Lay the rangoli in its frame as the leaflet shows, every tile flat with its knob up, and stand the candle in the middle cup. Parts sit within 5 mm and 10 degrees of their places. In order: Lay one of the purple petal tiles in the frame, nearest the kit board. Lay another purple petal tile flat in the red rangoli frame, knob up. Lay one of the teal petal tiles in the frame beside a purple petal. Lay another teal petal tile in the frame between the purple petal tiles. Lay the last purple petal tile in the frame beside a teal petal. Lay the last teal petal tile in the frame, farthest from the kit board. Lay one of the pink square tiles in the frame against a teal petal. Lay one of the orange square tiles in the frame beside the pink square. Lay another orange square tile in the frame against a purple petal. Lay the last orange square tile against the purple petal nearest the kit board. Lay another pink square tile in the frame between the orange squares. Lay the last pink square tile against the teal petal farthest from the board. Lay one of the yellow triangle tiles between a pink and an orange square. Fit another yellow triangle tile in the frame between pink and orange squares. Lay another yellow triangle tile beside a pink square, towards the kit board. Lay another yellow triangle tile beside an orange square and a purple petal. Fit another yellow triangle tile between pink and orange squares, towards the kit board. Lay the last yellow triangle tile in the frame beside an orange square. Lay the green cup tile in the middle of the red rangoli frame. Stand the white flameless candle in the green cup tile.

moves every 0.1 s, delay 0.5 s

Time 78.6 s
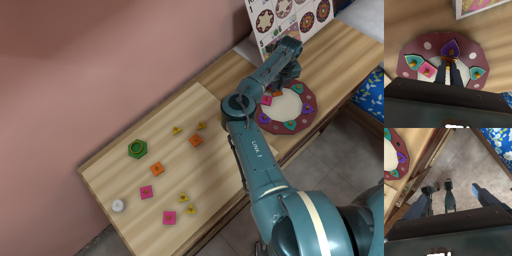C563 R634655338500600500600499506110e703610312 L559707386500600500598500517011e514638327

hold
L500497500
L500492500
L498483498
L495473496
L485470490500501500500
L472476481500502500500
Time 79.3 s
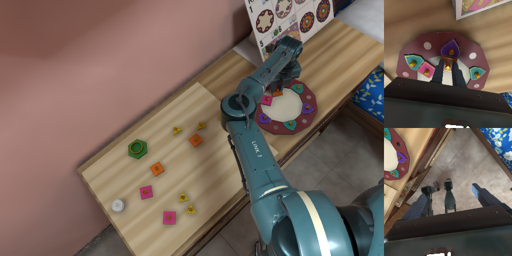C563 R634655339500600500600500506110e703610312 L559707386500600500598500517020e514638327

L462485475500503500500
L458493472e455493475
L458498472499502500500e458494472
L458500472499503500500
L458501471500503500500
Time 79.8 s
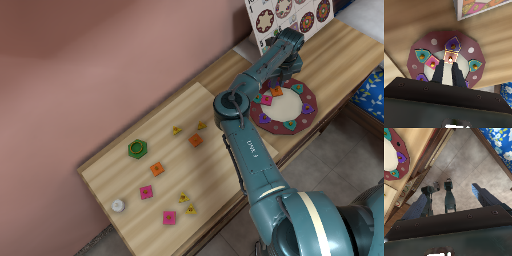C563 R634655339500600500600500506110e703610312 L554695383500600500599500516020e504633324

L458501472500502500500
L457500472499502500500
L458500471499502500500
L458500471500502500500
L457500472500503501500e478495460
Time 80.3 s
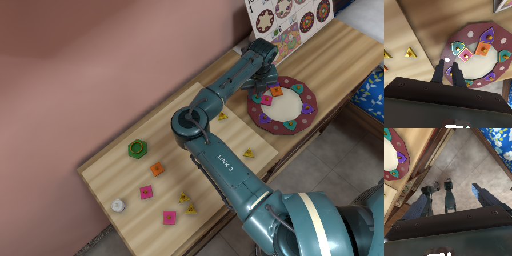C563 R634655339500600500600500506110e703610312 L528692367500600501599500511020e480631309

L458501472e482493462
L458501472500502500500
L461502474500503500500
L465506477
L474510483499502500500
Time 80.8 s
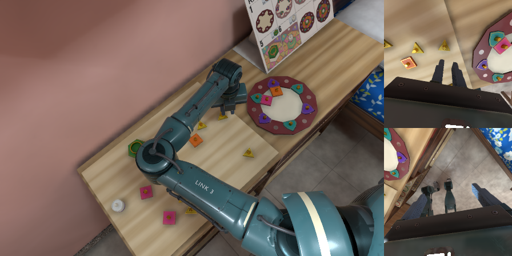C563 R634655339500600500600500506110e703610312 L506692354500600501600500507020e464629288

L486512491
L494510496500501500500
L498506499
hold
L500501500
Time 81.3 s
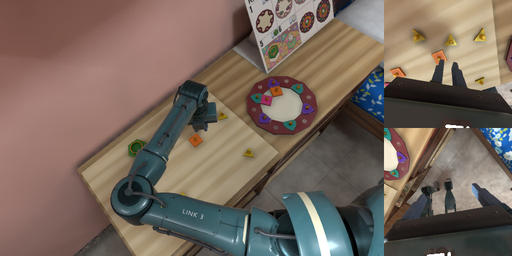C563 R634655338500600500600500506110e703610312 L485694341500600500600500503020e458628270

hold
hold
hold
L500505501
L499511501
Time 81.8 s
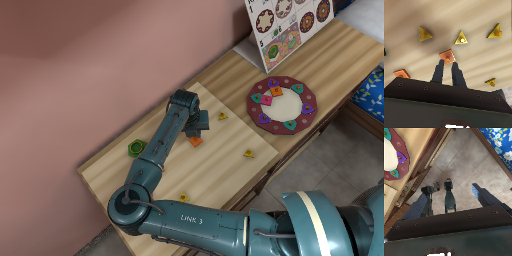C563 R634655339500600500600500506110e703610312 L482697339500600500600500501020e457628269

L499515501
L500516501
L500514501
L500510500
L500505499
hold
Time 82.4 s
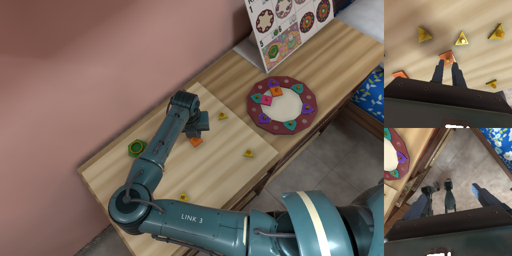C563 R634655339500600500600499506110e703610312 L482701340500600500600500501020e458629270

L500500500
hold
L500500500500500500488
hold
hold
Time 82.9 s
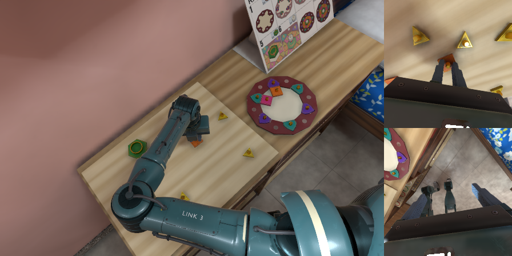C563 R634655338500600500600499506110e703610312 L482706340500600500600500501020e458630271

hold
L500499500
L500494500500500500497
L501487501500500500497
L508477503500498500497
L518470506500496500500
L532473511500494500497
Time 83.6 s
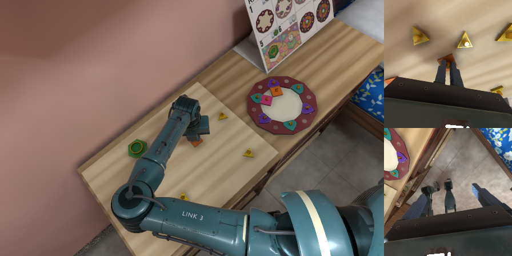C563 R634655339500600500600500506110e703610312 L482706340500600500600500501011e458630271

L543480515499493500497e507496529
L549488517499492500497
L549495518500492500497
L551499517500492500497
L551500518500492500497
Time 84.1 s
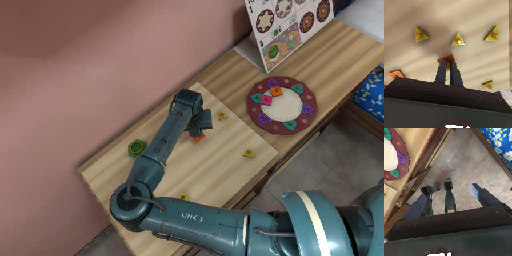C563 R634655338501600500600499506110e703610312 L487695341500600500600500506011e459629274

L551500518500491500497
L551500518500491499497e527501539
L551500518500492499497
L550500518500492500497
L550500517500492500497
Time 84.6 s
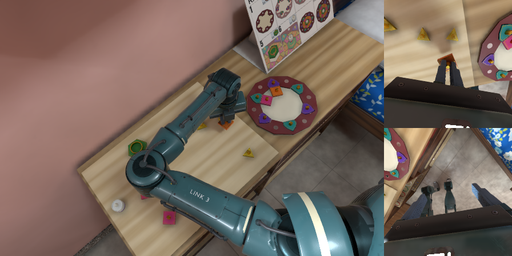C563 R634655338501600500600499506110e703610312 L515691350500600500598500521011e468630294

L551500518500492499497
L550503518500492499497e540503528
L548507517500492500497e542503525
L543513515501492500497e540507520
L535518512501492500497e534509514
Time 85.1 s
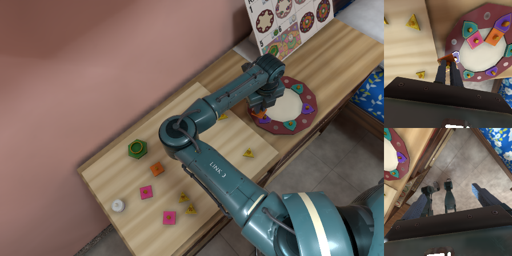C563 R634655339501600500600499506110e703610312 L546691359500600500593501538011e486631314

L522520508500493500497
L510517504500495500497
L502511501501498499497
L500505501501500499497
L500501500500500500497
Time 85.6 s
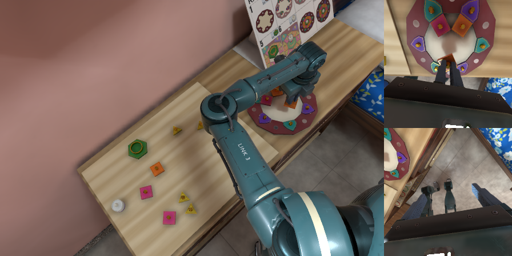C563 R634655339501600500600499506110e703610312 L570695366500600500586500550011e509634326

L500500500500500500497
L500500500500500500497
L500500500500500500497
L500500500500500500497
L500501500500500500497
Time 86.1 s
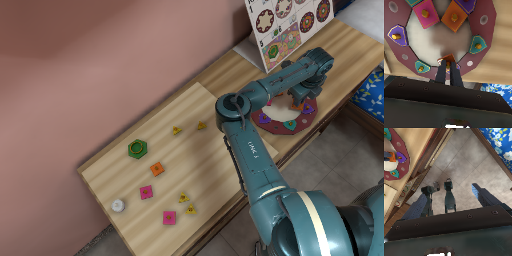C563 R634655338501600500600499506110e703610312 L574701368500600500583500555011e512637326

L500503501500500500497
L500506501500500500497
L500507500500501500497
L500508500500501500497
L500507500500500500497
L501506500500500500497
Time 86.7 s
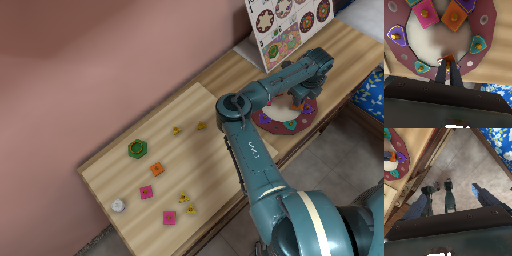C563 R634655338500600500600499506110e703610312 L574702368500600500583500556011e512638326

L501504500500500500497
L500503500500500500497
L499501500500500500497
hold
hold
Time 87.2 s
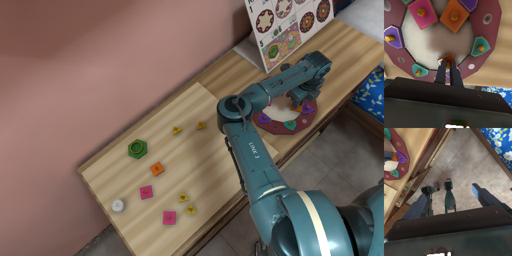C563 R634655339500600500600499506110e703610312 L574706368500600500584500555011e512640326

L500500500500500500509
hold
hold
hold
L500499500
L500494500
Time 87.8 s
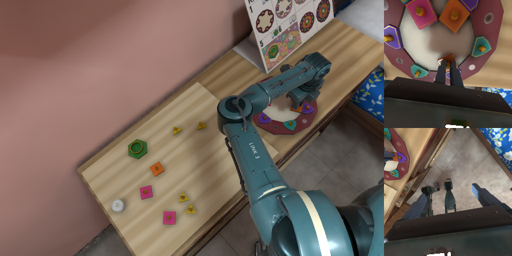C563 R634655339500600500600500506110e703610312 L574706368500600500584500555011e512640326

L499486500
L494475497
L486468493500501500500
L471474486500502500500e468484489
L458483480500503500500e457487481
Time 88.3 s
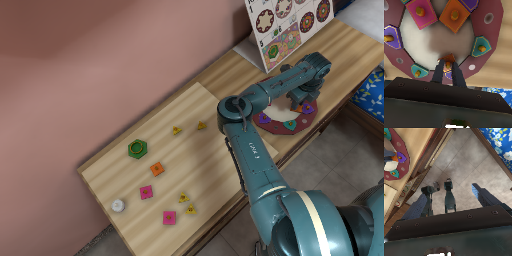C563 R634655339500600500600499506110e703610312 L574705368500600500584500555020e512640326

L452492477500503500500e453493474
L451498476500503500500e455497470
L450501476499503500500e458497467
L450501476499503500500
L450500476500503501500
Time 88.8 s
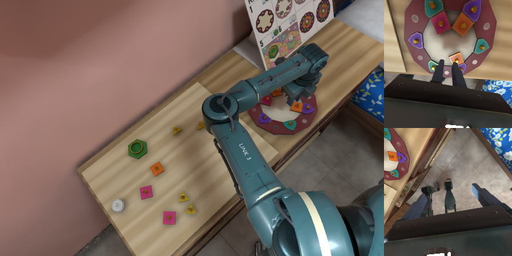C563 R634655339500600500600500506110e703610312 L562692363500600500585500553020e498632322

L450500476500503501500
L450501476499503500500
L451501476499503500500
L451500477500503500500
L452500477500503500500
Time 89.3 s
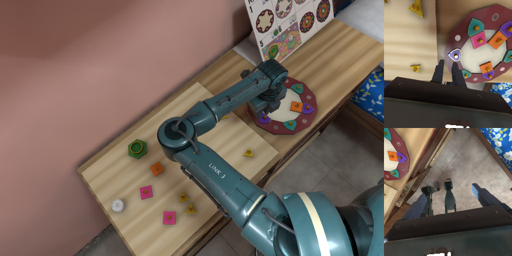C563 R634655339500600500600500506110e703610312 L534692351500600501588499548020e475631304

L452500476
L450500476500502501500
L450500477500503501500
L451500477500503500500
L451500477500503500500
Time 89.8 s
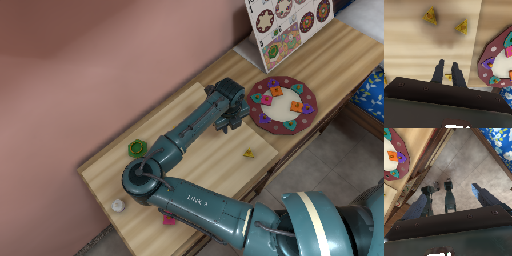C563 R634655338500600500600500506110e703611312 L506692339501600500591499542020e460629279

L450500476500503501500
L451500476500503501500
L452501477500503500500
L454503478500503500500
L460506481500503501500e502499484
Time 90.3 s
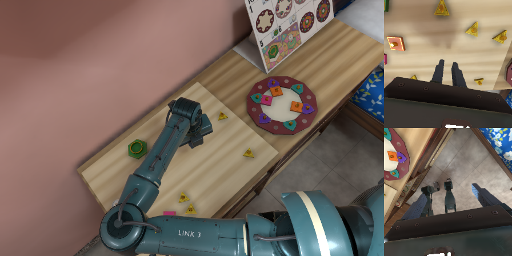C563 R634655339500600500600500506110e703611312 L478692327501600500593499538020e456626255

L473510487e500501492
L485512494500501500500e500502498
L494509498500501500500
L499505499
L500502500
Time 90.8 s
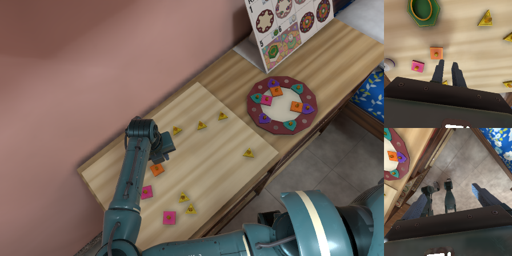C563 R634655338500600500600500506110e703611312 L452693316500600500595500532020e456623242

hold
hold
hold
L500505501
L500511501
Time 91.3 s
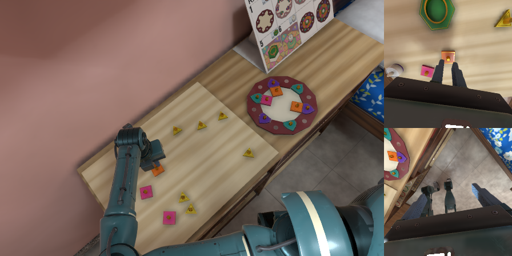C563 R634655338500600500600500506110e703610312 L448697314500600500595500531020e456623241

L500515501
L500517501
L500515500
L500510500
L500505500
hold
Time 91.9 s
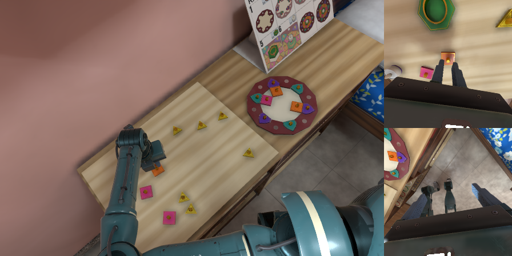C563 R634655339500600500600500506110e703610312 L448700314500600500595500531020e456624243

hold
L500500500500500500488
hold
hold
hold
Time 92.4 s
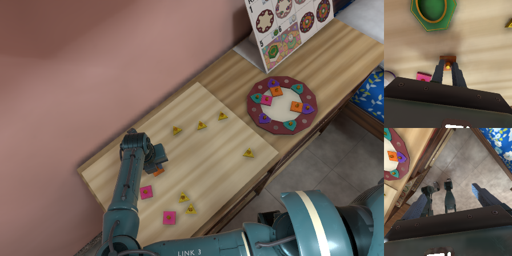C563 R634655339500600500600499506110e703610312 L448706314500600500595500531020e456624244

L500499500
L500494500500500500497
L501487500500500500497
L506478503500500500504
L514471507500499500500
L527472514
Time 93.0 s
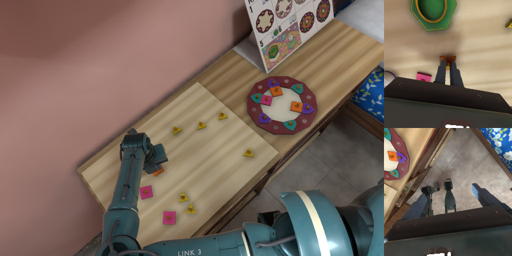C563 R634655339500600500600499506110e703610312 L448706314500600500595500531011e456624244

L538479520499498500500
L543488523499498500500
L545494525500498499500
L546498525500498499500
L546500524500498500500
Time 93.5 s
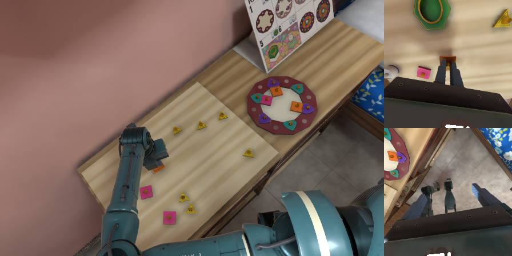C563 R634655338501600500600499506110e703610312 L453695316500600500595500532011e456623243

L546500525500498500500e501504537
L545500524500498500500e504502540
L545500524500498500500
L546500524500498499500
L545500525500498499500
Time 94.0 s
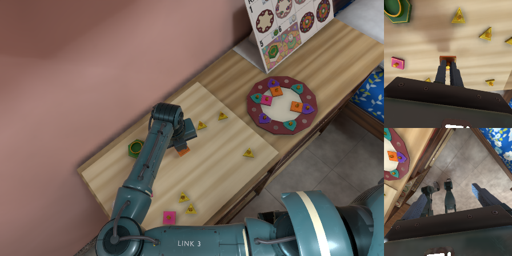C563 R634655338501600500600499506110e703610312 L477691328500600500593500536011e456626259

L545500525500498500500
L546500525500498500500
L546500524500498500500e523501543
L545500524501498500500
L546500525501498499500
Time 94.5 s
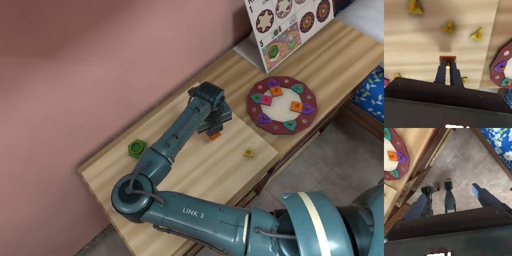C563 R634655339501600500600499506110e703610312 L503691341500600500592500539011e461629282

L545504524500498499500
L544508524500498500500
L538514521500498500500
L530518516501498500500
L517518510e516506511
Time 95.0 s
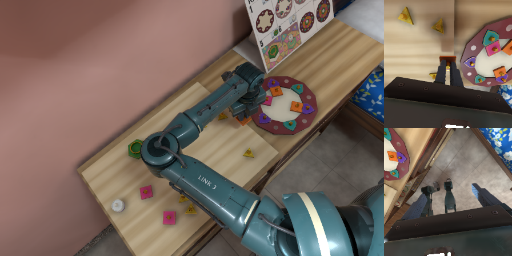C563 R634655339501600500600499506110e703610312 L529691353499600500590501543011e476630304

L507516504500499499500
L502510501
L500505500
hold
hold
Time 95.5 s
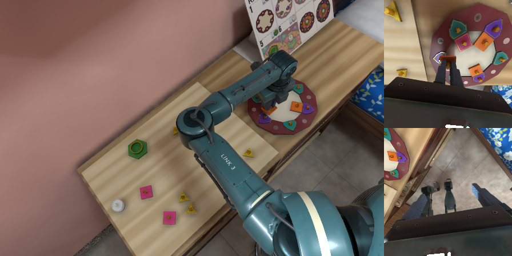C563 R634655339501600500600499506110e703610312 L550697363499600500589501546011e491635317

hold
L501501500
L501503499
L501506499
L500508500
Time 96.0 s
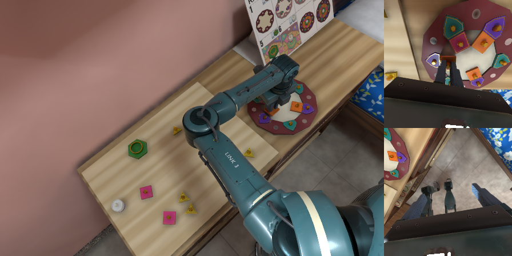C563 R634655338500600500600499506110e703610312 L551701364500600500588500547011e492636317

L500508500
L500508500
L500507500
L500505500
hold
hold
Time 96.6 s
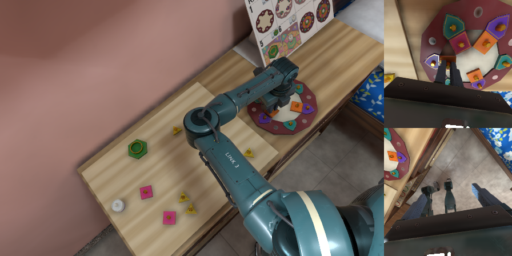C563 R634655339500600500600500506110e703610312 L551705364500600500588500547011e492638317

hold
hold
L500501500500500500510
L500501500500500500509
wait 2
L500496500
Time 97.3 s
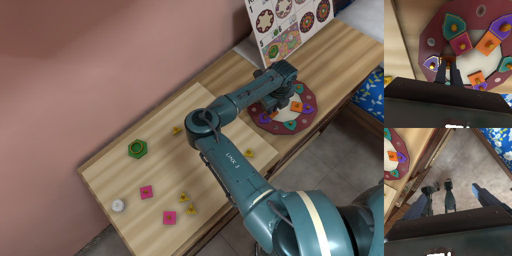C563 R634655338500600500600499506110e703610312 L551706364500600500588500547011e493639317

L500491500
L498482499
L494472495500501500500
L484470488
L470477479500502500500e470484478
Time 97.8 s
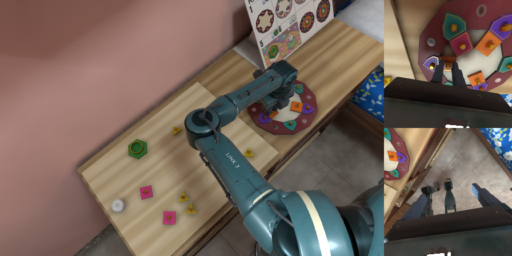C563 R634655339500600500600500506110e703610312 L551706364500600500588500547020e493639317

L461486473500502500500
L458494469500502500500
L459498467500502500500
L459500466499502501500
L460501466499502501500
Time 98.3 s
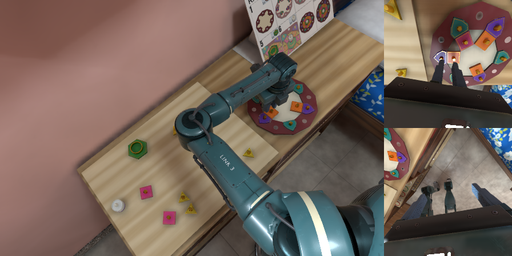C563 R634655339500600500600500506110e703610312 L541693357500600500589499545020e484632312

L461501466500503500500
L462500465
L463500464500502500500
L463500463499502500500
L464500462499502501500
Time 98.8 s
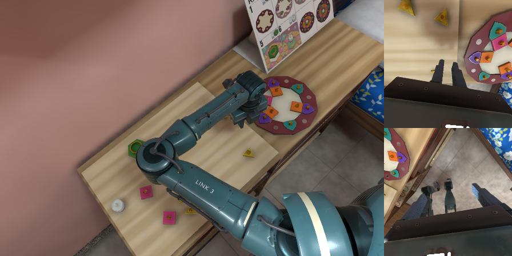C563 R634655339500600500600500506110e703610312 L520692342500600500591500542020e465630290

L466500462500502501500
L466501461500502500500
L466501460499502500500
L467500459499502500500e510491446
L469500458500502500500e515492445
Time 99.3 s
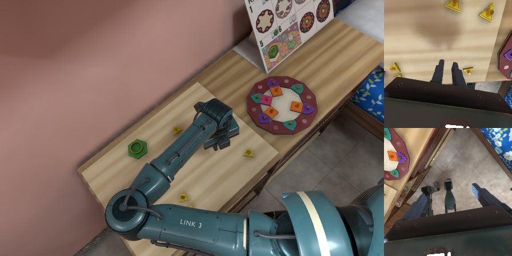C563 R634655338500600500600500506110e703611312 L499692322500600500593500538020e456627261

L469500458500502500500
L470500457500503501500
L471501456
L473502458500502500500
L476505463500502500500e523495470
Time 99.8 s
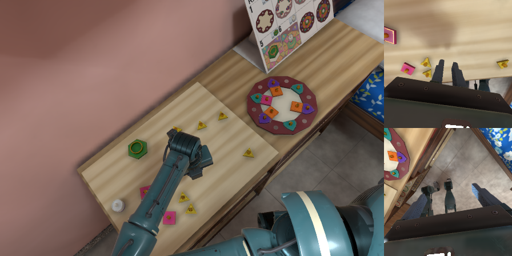C563 R634655339500600500600500506110e703610312 L479692301500600500594500534020e459621229

L482509472499502500500e515499482
L490511483499502500500
L496510493
L499507498
hold
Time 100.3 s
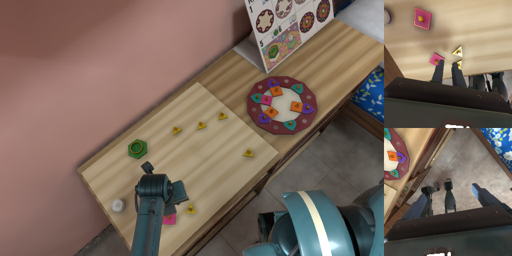C563 R634655338500600500600500506110e703610312 L463693279500600501595500530020e471616206

hold
hold
L500505500
L500511500
L500516500
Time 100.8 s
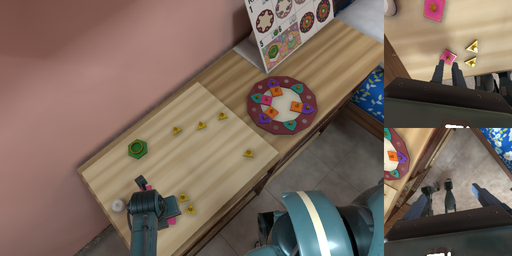C563 R634655339500600500600500506110e703610312 L460697274500600500596500528020e473616204

L499518501
L500515500
L500510500
L500505500
hold
hold
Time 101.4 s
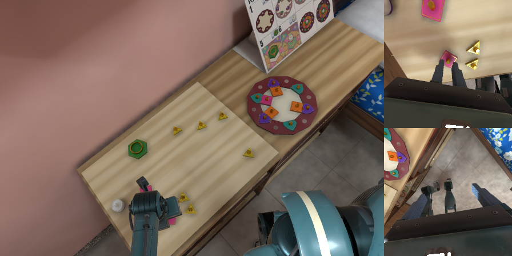C563 R634655338500600500600500506110e703610312 L460703274500600500596500528020e471617207

hold
L500500500500500500488
hold
hold
hold
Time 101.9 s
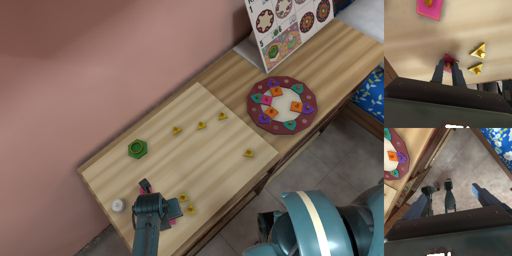C563 R634655339500600500600500506110e703610312 L460706274500600500596500528020e470617208

L500496500
L500490500500500500497e504500494
L503481504500500500497e504501495
L507472512500499500497e501500498
L515470524500498500497e493500508
